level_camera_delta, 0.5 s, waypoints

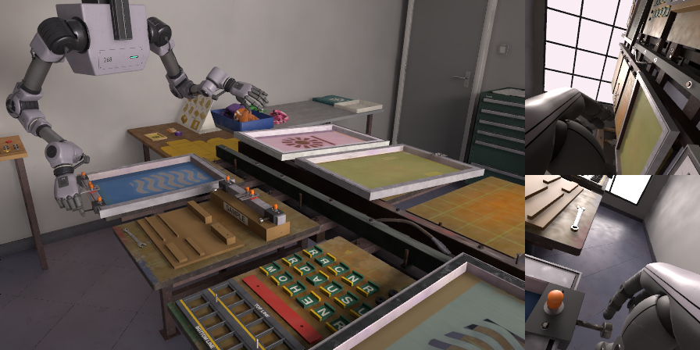R -647 649 1310, 16 98 10, 31 5 -95, 14, tips 14 26 124, 22 67 125, 5 43 68, -12 42 60, -28 40 54. L -32 386 1802, 65 74 18, -52 26 82, 96, tips 15 12 123, 26 -105 124, 5 -106 125, -16 -106 122, -40 -102 103. Base. Camera 668, 0 36 93, 100 0 0

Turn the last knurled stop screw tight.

R500484500500500500501t500500500i500500500m500501505r500499505l500498506 B500500500
